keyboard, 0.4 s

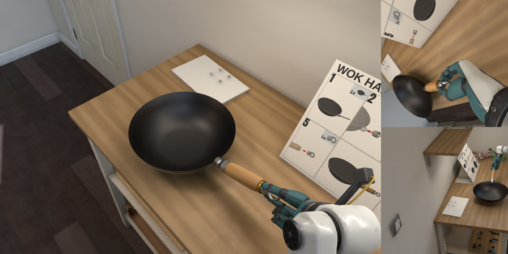R 155 608 363, -65 27 72, 43 90 5, 16, tips 14 30 124, 24 60 125, 6 62 125, -10 43 56, -22 41 51. Base. Camera 732, -2 74 68, 100 3 0

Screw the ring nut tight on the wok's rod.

> s1 k23 e13 j26 x15
